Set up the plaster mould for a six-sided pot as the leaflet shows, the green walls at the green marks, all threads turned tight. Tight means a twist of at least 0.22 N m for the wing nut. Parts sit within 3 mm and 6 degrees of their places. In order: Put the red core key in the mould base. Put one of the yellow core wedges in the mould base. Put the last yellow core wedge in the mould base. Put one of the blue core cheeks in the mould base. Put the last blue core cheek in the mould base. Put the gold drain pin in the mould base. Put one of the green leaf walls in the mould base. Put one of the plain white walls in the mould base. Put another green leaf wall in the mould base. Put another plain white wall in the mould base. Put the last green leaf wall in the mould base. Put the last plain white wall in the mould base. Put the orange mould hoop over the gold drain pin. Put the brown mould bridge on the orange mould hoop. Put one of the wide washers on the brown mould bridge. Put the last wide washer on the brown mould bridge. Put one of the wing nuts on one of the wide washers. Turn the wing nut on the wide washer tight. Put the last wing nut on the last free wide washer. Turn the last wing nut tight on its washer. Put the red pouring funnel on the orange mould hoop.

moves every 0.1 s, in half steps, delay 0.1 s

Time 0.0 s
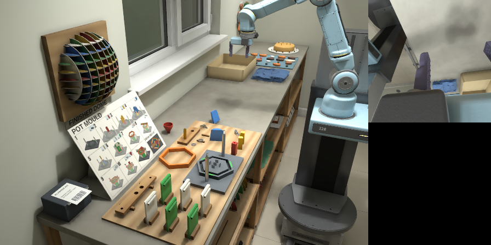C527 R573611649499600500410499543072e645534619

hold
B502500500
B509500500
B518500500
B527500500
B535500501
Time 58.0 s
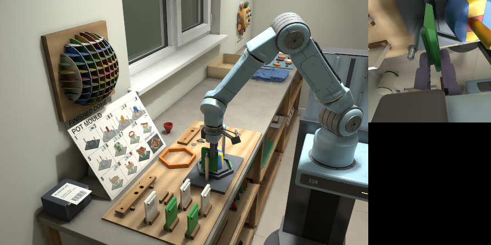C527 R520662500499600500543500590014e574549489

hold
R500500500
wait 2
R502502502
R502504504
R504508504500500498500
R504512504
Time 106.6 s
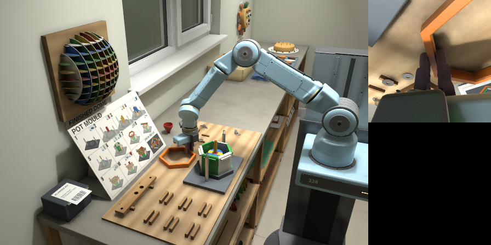C527 R500689552500600500418500442009e555578546

R502418498500498500500
R509398495500496500500
R519392488500492500500
R536394479500484500500
R551404471500476500500
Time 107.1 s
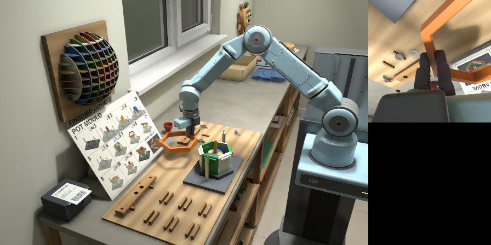C527 R502666550499600500420500440009e565563543

R566424458498468500500
R577448451498464500500
R583482450500462498500
R581514453500464498500
R566538460498470498500
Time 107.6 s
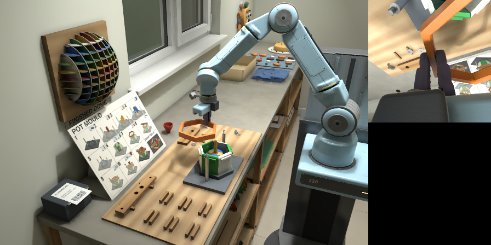C527 R520649540499600501442500419009e583545537

R547548470498478500500
R526544482498486500500
R511532493
R502516498
hold
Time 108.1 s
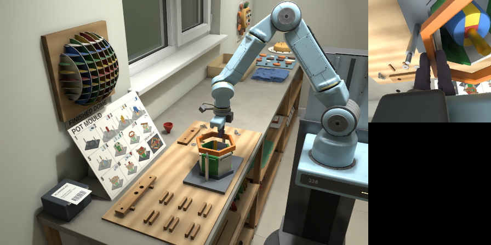C527 R531659533500600500457500410009e583545537

R500500500
hold
hold
hold
R500502500
R500506500
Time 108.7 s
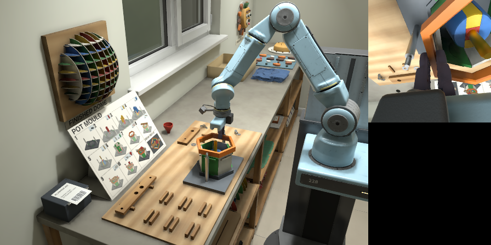C527 R531660533500600500457500410009e582545537

R500512500
R500516500
R500516500
R500512500
R500506500
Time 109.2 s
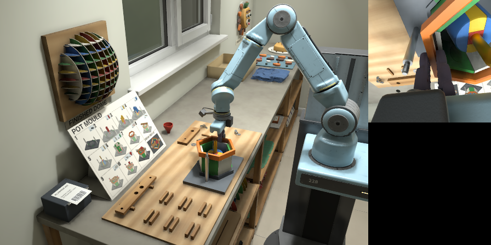C527 R531664533500600500457500410009e580547537

hold
R500502500
hold
R500502500500500500510
R500502502500500500508
R502498504
R502486502
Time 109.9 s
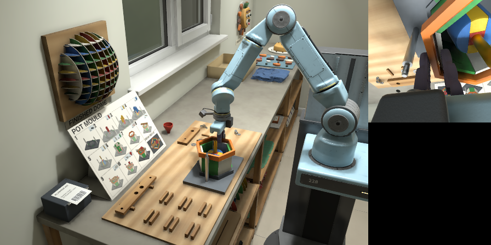C527 R531664533500600500457500410018e580547537

R500470500
R498444500
R496426498500504500500
R481428486500512500500
R462448476500520500500
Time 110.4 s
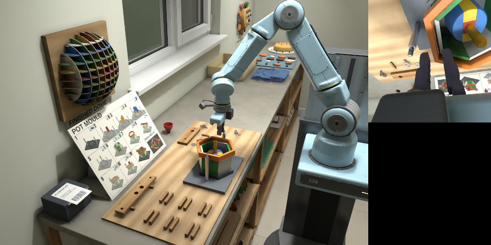C527 R531653533500600500456500410017e587542536

R439486460500534500500
R424516449500546500500
R411540441500554500500
R405548439500556500500
R402552435500558500500
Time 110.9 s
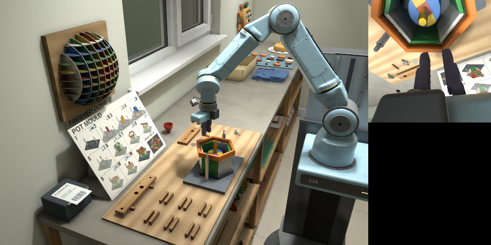C527 R514651522500600499428499431017e577547528

R402554435502558500531
R403552437502558500500
R403552437500558502500
R402554435500558502500
R405552437502556502500
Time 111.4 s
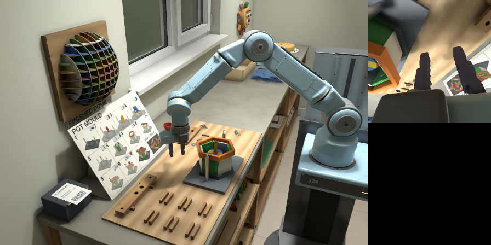C527 R488665504500600499402500479039e554566514

R411548441502552502500
R417546446500550502500
R426544453500544502500
R435542460500538500500
R447536467500532500500
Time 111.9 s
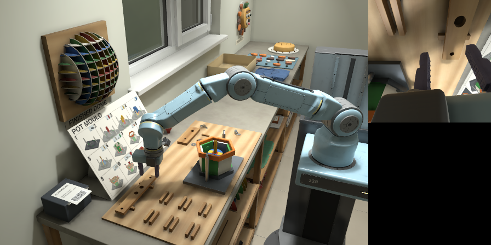C527 R465677488499600500403500526048e540593499

R464528479500520500500
R481518488500512502500
R490508495
hold
hold
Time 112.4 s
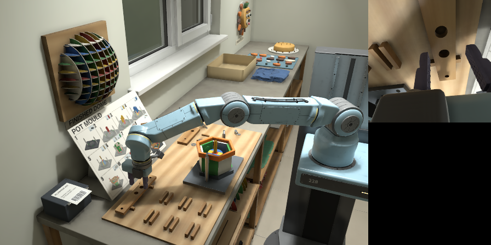C527 R457684482499600500410499543048e535612494

R500500500
R500502500
R502508500
R502516500
R500526502
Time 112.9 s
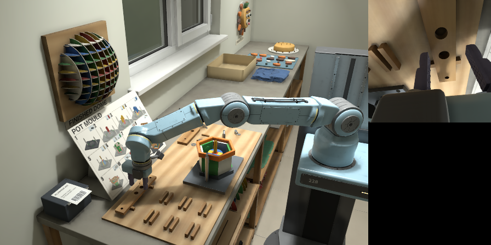C527 R457685482499600500410499543048e535612494

R498530502
R498522502
R498510502
R498504502
hold
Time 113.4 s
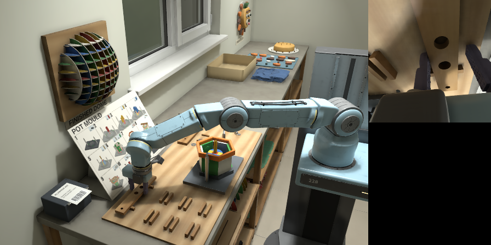C527 R457690483499600500410499543048e535617495

hold
R500500500500500500460
R500500500500500500460
R500500500500500500460
R500500500500500500460
R500500500500500500490
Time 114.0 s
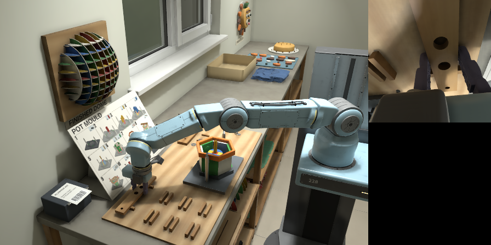C527 R456690483499600500410499543036e535617495

R500500500500500500490
R500500500500500500490
hold
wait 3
R504490500
R512480505
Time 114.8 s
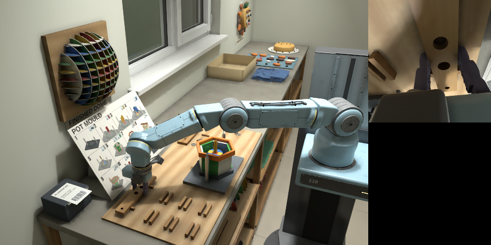C527 R457690483499600500410499543035e535617495

R525466514
R540456522
R554450525
R563448530
R569448535
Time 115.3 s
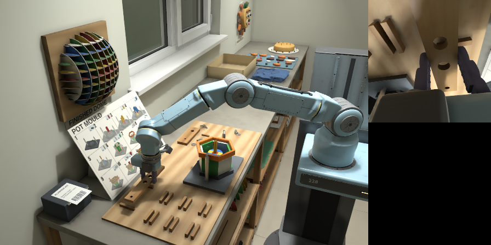C527 R466680488499600500410499543035e539596498

R580444542500500498500
R590438545
R592436547
R592436545
R592438547
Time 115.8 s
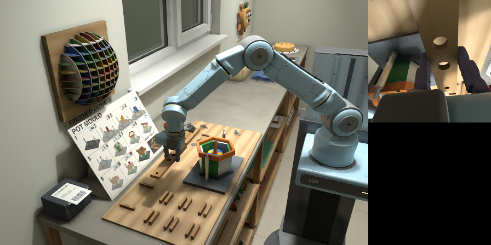C527 R489664500499600500410499543035e553567505

R594440547
R594450547
R594462547
R596482549
R590500547
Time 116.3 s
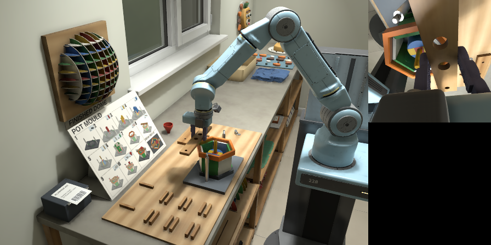C527 R514650513499600500410499543035e574546512

R575516537
R558524528
R537524517
R517516510
R506508503
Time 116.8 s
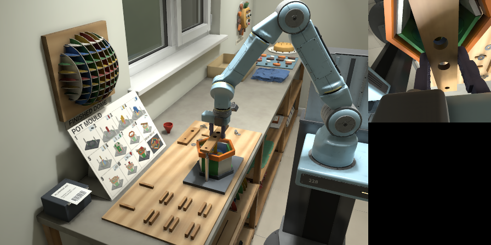C527 R530655521499600500410500543035e583541516

hold
hold
R498502500
R500506500498500500500
R500512500
R500518500
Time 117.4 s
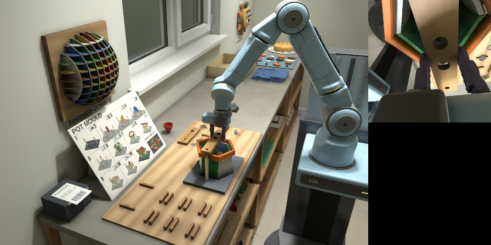C527 R530656521500600499410500543035e582541517

R500522500
R500524500
R500520500
R500514500
hold
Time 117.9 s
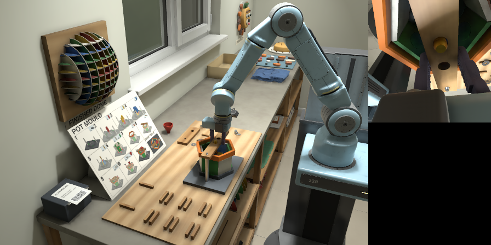C527 R530662521500600499410500543035e578544518

hold
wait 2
R502502500500500500510
R504500498500500500509
R502488498
R500474500
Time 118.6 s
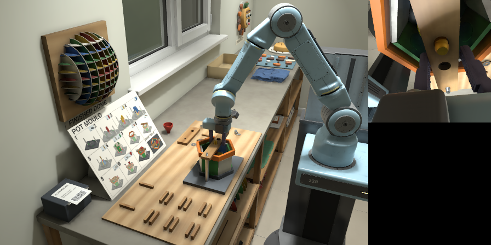C527 R531663521499600499410500543044e578544518

R497460508500504500500
R494452518500512500500
R486456537500526500500
R479470556500540498500
R470496580500556498500
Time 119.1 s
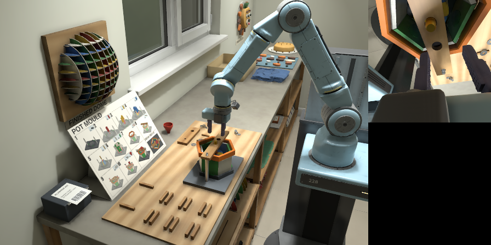C527 R530652525499600499414500551044e584540518

R467520593500566500490
R465542599502570500500
R467554591502566500500
R470568584502560500500
R472578580500554500500
